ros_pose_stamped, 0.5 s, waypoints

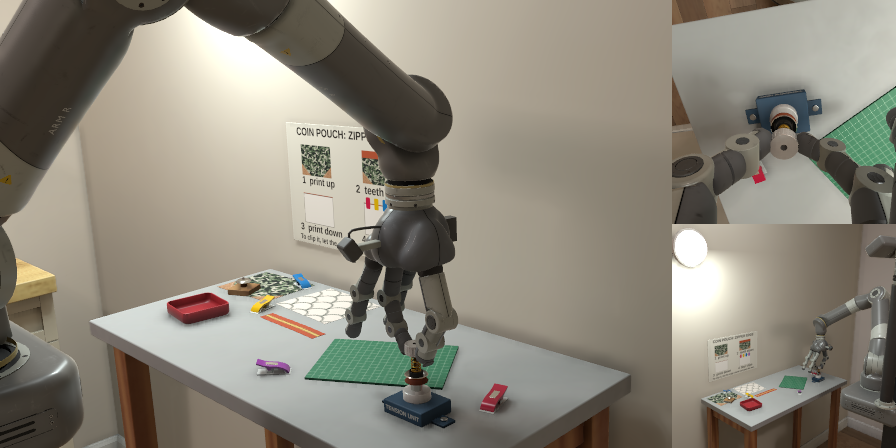R 538 -203 96, 0 0 -100, 21 98 0, 18, tips 0 -22 176, 30 99 175, 0 20 177, -30 99 175. Base. Camera -153 -856 476, 64 73 -23, 74 -67 -6
pose: {position: {x: 0.5376, y: -0.2028, z: 0.0961}, orientation: {x: -0.105, y: -0.994, z: -0.001, w: 0.001}}
gripper: {position: 0.0181}
thumb: {thumb_x: 0.0000, thumb_y: -0.0219, thumb_z: 0.1758}
index: {index_x: 0.0303, index_y: 0.0994, index_z: 0.1748}
middle: {middle_x: 0.0000, middle_y: 0.0196, middle_z: 0.1770}
ring: {ring_x: -0.0303, ring_y: 0.0994, ring_z: 0.1748}
base: {forward: 0.0000, left: 0.0000, turn_left: 0.000}

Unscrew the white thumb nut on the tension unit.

pose: {position: {x: 0.5368, y: -0.2025, z: 0.0993}, orientation: {x: 0.381, y: -0.924, z: -0.001, w: 0.002}}
gripper: {position: 0.0035}
thumb: {thumb_x: 0.0000, thumb_y: -0.0026, thumb_z: 0.1678}
index: {index_x: 0.0303, index_y: 0.0992, index_z: 0.1750}
middle: {middle_x: 0.0000, middle_y: -0.0059, middle_z: 0.1657}
ring: {ring_x: -0.0303, ring_y: 0.0992, ring_z: 0.1750}
base: {forward: -0.0001, left: 0.0000, turn_left: 0.000}
